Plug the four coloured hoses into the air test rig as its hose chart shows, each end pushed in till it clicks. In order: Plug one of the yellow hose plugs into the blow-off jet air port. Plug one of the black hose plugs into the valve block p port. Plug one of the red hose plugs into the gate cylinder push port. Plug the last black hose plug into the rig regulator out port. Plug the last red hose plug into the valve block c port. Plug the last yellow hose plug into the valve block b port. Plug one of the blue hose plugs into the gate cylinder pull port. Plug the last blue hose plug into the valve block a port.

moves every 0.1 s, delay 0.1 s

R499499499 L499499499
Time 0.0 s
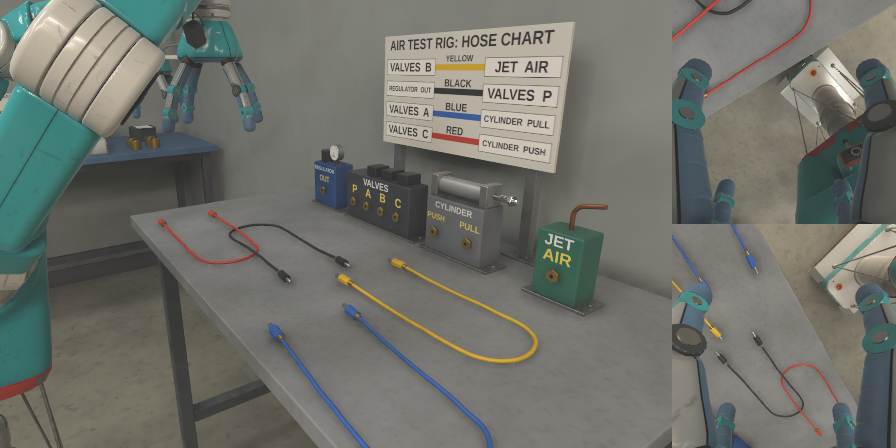C518 R459516423500600500425500566126t500427623i572500623m500572623r428500623e448497360 L412521492500600501574500432126t500573623i573500623m500427623r427500623e343489493

R499496499 L499496499e500499503
R499490499e502495500 L499489499e501497508
R498483499e502487500 L499482499e502492510
R499477499e500480499 L499477500e503488508
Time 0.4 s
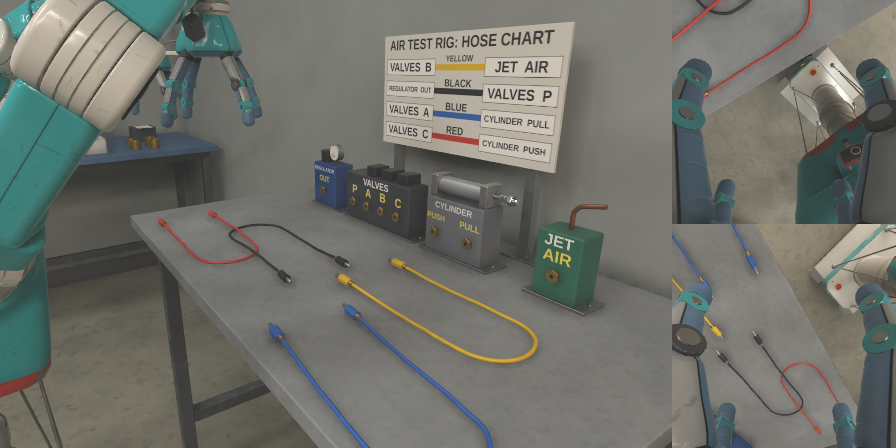C518 R458512423500600500425500567126t500427623i572500623m500572623r428500623e449494360 L412517491500600501574500432126t500573623i573500623m500427623r427500623e343488496

R499471499e497475500 L499472499501500500500e505487504
R499471499e496474500 L499472499e505486502
R500475499e497476500 L499474500e503484501
R500477499e499478500 L500476500e503484501
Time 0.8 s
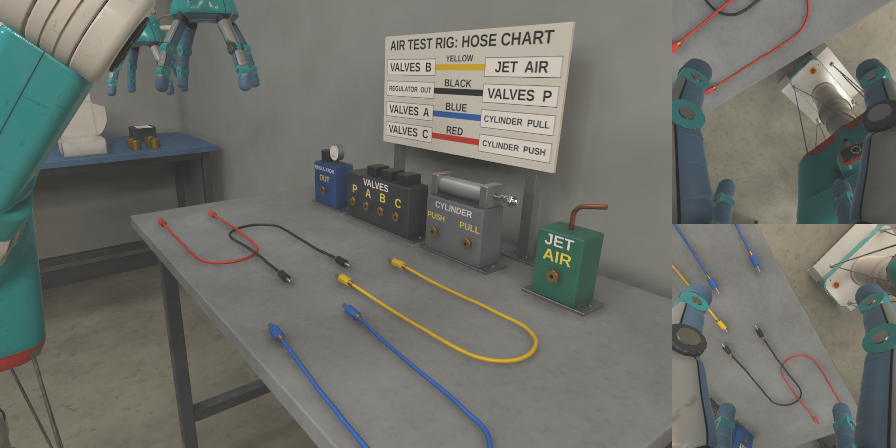C518 R458501422500600500425500567126t500427623i572500623m500572623r428500623e447483360 L412506491500600501574501432126t500573623i573500623m500427623r427500623e345481497

R500477500e500479500 L500478500e503484501
R499477500e500479500 L500478500e502484501
R499477500e500479500 L500478500e503484500
R500479500e501480500 L500479500e502484502
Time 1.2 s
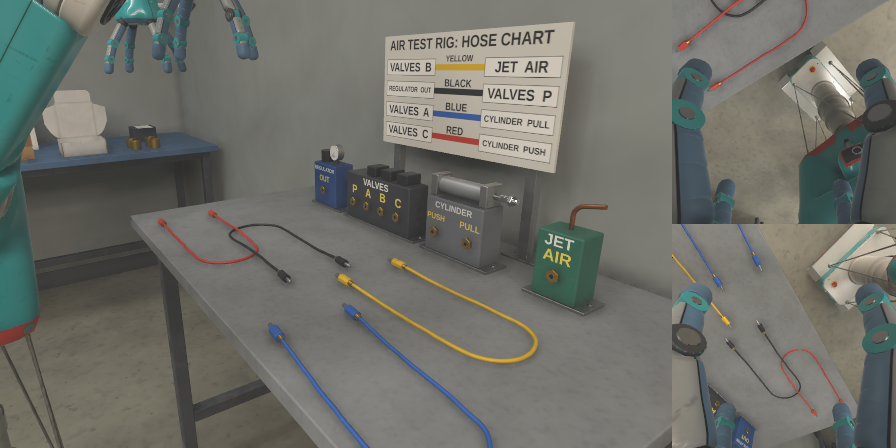C518 R458491423500600500425500566126t500427623i572500623m500572623r428500623e447473360 L412496492500600501574501432126t500573623i573500623m500427623r427500623e347474497

R500484500e503483499 L500484500499500500500e500485507
R500491500e503490498 L500491500e501492507
hold
hold
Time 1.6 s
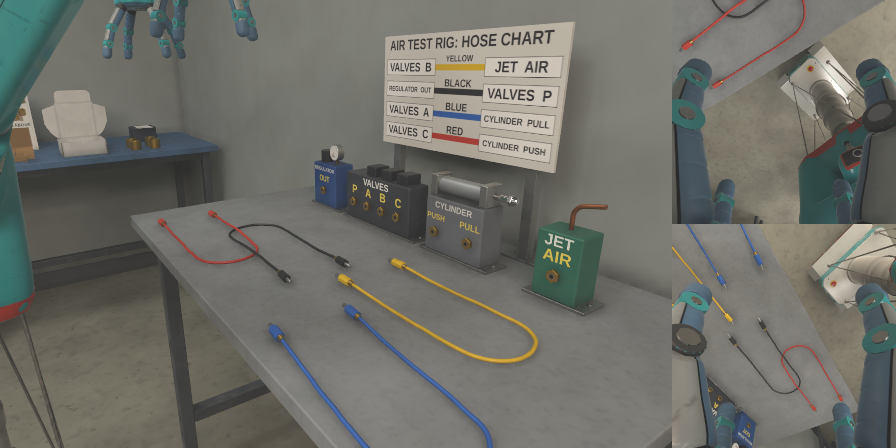C518 R459487423500600500425500566126t500427623i572500623m500572623r428500623e448469360 L412493492500600500574500432126t500573623i573500623m500427623r427500623e347470499

L499498499
hold
Rt500501500i499500500m500499500r501500500
R501502499t500509500i491500500m500491500r509500500
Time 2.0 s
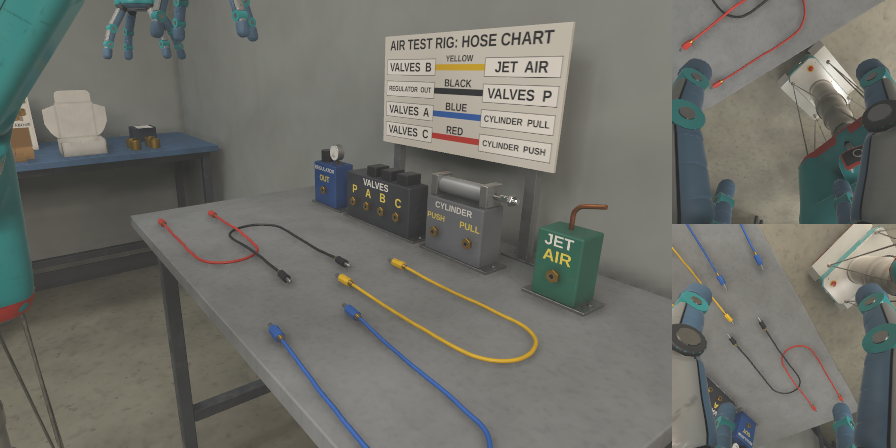C518 R459487423500600500425500566126t500428623i572500623m500572623r428500623e448469360 L412493492500600500574500432126t500573623i573500623m500427623r427500623e347470499

R504507498t500512500i488500500m500488500r512500500
R504507498t500511500i489500500m500489500r511500500
Rt500508499i490500499m500490499r510500499
R500499499t500506500i489500500m500489500r511500500
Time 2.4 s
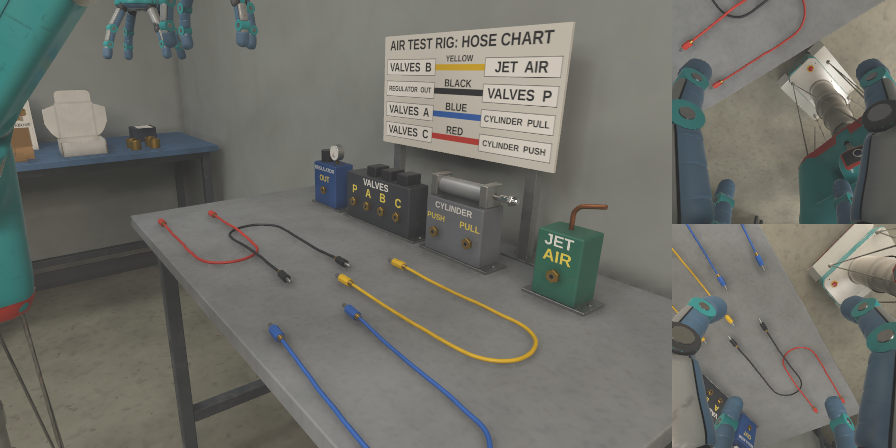C518 R460490423500600500425500566105t500441623i559500624m500559624r441500624e449470359 L412493492500600500574500432126t500573623i573500623m500427623r427500623e347470499

Rt500505500i489500500m500489500r511500500
Rt500506500i488500500m500488500r512500500
Rt500507500i489500500m500489500r511500500
Rt500508500i489500500m500489500r511500500
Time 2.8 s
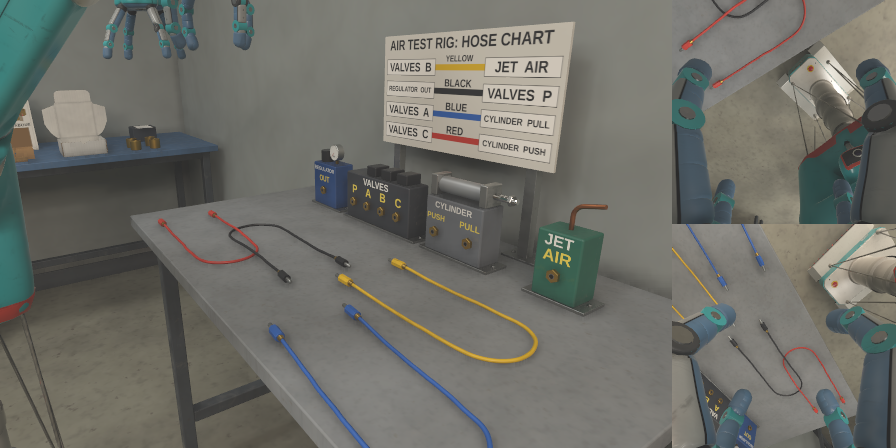C518 R460490422500600500425500566084t500448623i546500623m500546623r454500623e449470359 L412493492500600500574500432126t500573623i573500623m500427623r427500623e347470499

R499497499t500508500i488500500m500488500r512500500
Rt500508500i488500500m500488500r512500500
Rt500509500i488500500m500488500r512500500
Rt500512500i494500500m500494500r506500500
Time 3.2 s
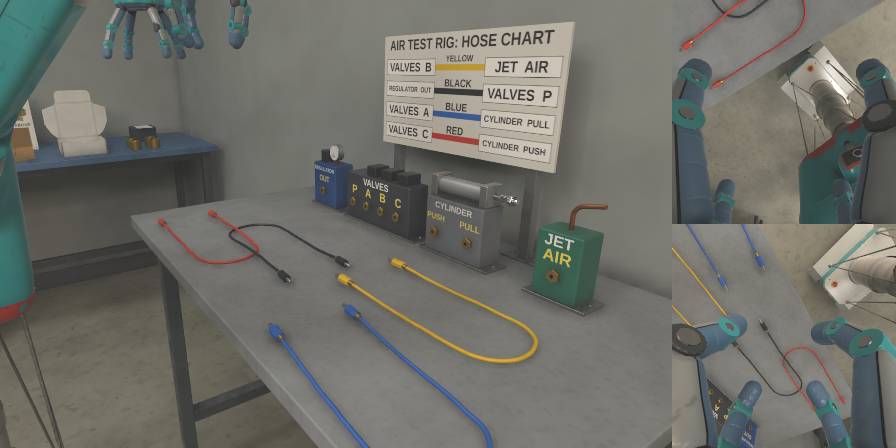C518 R460490422500600500425500566061t500458623i533500624m500532624r467500624e448470359 L412493492500600500574500432126t500573623i573500623m500427623r427500623e347470499

Rt500512500i494500500m500494500r506500500
Rt500512500
Rt500506498i487500496m500487496r513500496
Rt500503500i499500500m500499500r501500500
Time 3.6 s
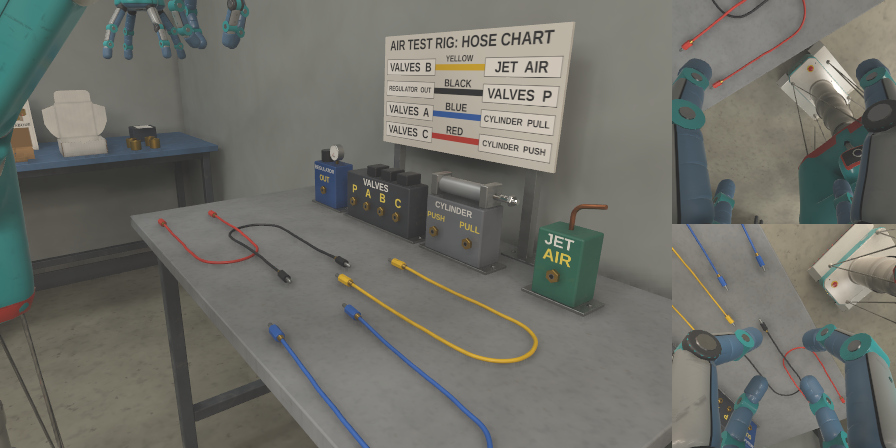C518 R460490422500600500425500566041t500472623i526500623m500526623r474500623e448470359 L412493492500600500574500432126t500573623i573500623m500427623r427500623e347470499

R498499500501499500500t500502500i501500500m500501500r499500500
R497500502502497502500
R495501505503494504500t500501500
R493503508505492505500
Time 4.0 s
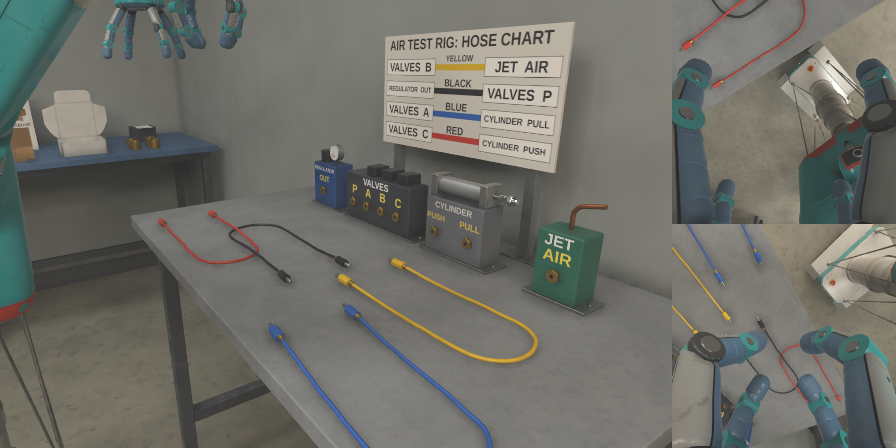C518 R459490424497600502422497563039t500473623i526500623m500526623r474500623e449471359 L412493492500600500574500432126t500573623i573500623m500427623r427500623e347470499

R490504511508489507500e501502497
R487505513510486509500e501503496
R484504516512484510500e502505497
R482503519515483511500e504506497
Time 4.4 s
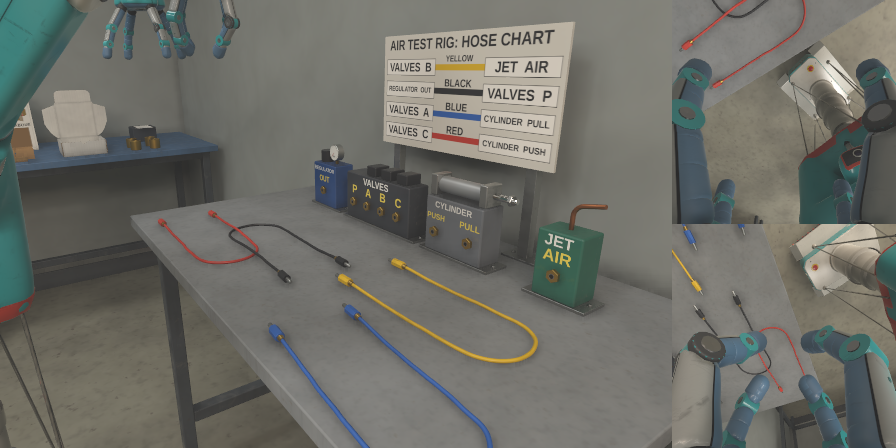C518 R453493430483598514413479545040t500473623i526500623m500526623r474500623e450472358 L412493492500600500574500432126t500573623i573500623m500427623r427500623e347470499

R481501520518482512500e504507495
R478497521521481513500e504508495
R477494522524481513500e504509495
R477489524527483514500e505510494
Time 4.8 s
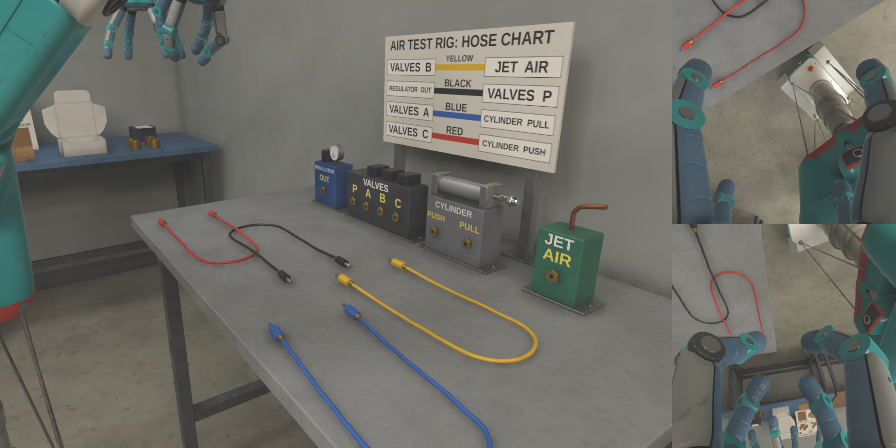C518 R444492440459585534412454510040t500473623i526500623m500526623r474500623e451475356 L412493492500600500574500432126t500573623i573500623m500427623r427500623e347470499

R478484524530485514500e505510493
R482479523533488514500e504511492
R487474523535492513500e504512491
R494470522536497513500e504512491
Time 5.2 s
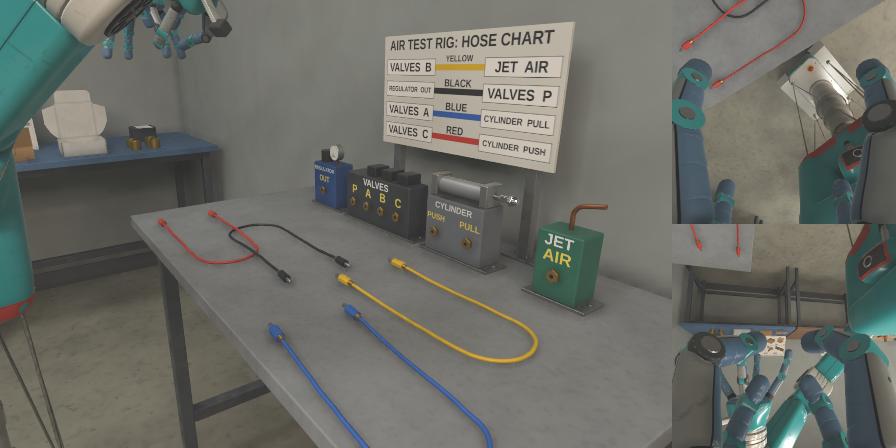C518 R435483451437552557425442469040t500473623i526500623m500526623r474500623e453479353 L412493492500600500574500432126t500573623i573500623m500427623r427500623e347470499

R502468521536502512500e503512491
R513468519535509512500e503514490
R524469517533515511500e503514489
R535474514529521509500e502513489
